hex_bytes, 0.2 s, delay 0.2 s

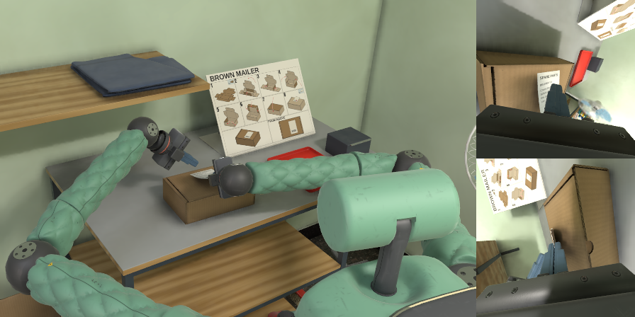R -18 854 1444, -25 45 86, 24 88 -40, 0. L -94 842 1499, 66 64 40, 55 -77 34, 0. Base. Camera 972, 2 48 88, 100 -5 0

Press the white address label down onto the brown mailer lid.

80281B809800800800FFF80E7A790A800800800FFF800800800
